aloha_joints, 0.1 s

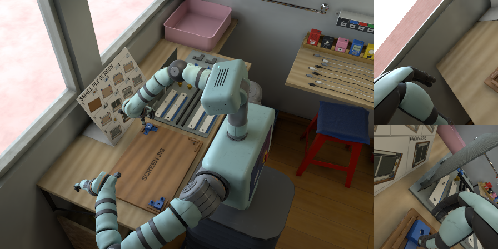R joints 98 27 -130 65 131 -90 169, 532 -238 60, -9 1 -100, -7 -100 0, 42, tips 13 12 105, 18 67 105, 3 67 105. L joints 44 65 -49 114 54 -76 85, 516 253 130, 10 -1 -99, -99 0 -10, 81, tips 13 10 103, 18 -89 104, 3 -90 105. Torso joints 287. Base. Camera -149 761 1384, 28 -60 -75, -91 -42 0
[0.767, 1.130, -0.860, 1.992, 0.950, -1.319, 1.481, 1.00, 0.013, 0.010, 0.103, 0.018, -0.089, 0.104, 0.003, -0.090, 0.105, 1.706, 0.475, -2.277, 1.139, 2.289, -1.568, 2.955, 0.52, 0.013, 0.012, 0.105, 0.018, 0.067, 0.105, 0.003, 0.067, 0.105, 0.287, 0.000, 0.000, 0.000]

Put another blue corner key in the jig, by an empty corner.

[0.767, 1.130, -0.860, 1.993, 0.950, -1.321, 1.482, 1.00, 0.013, 0.010, 0.103, 0.018, -0.089, 0.104, 0.003, -0.090, 0.105, 1.763, 0.602, -2.319, 1.355, 2.188, -1.488, 3.002, 0.66, 0.013, 0.004, 0.105, 0.018, 0.074, 0.105, 0.003, 0.074, 0.105, 0.287, 0.000, 0.000, 0.000]
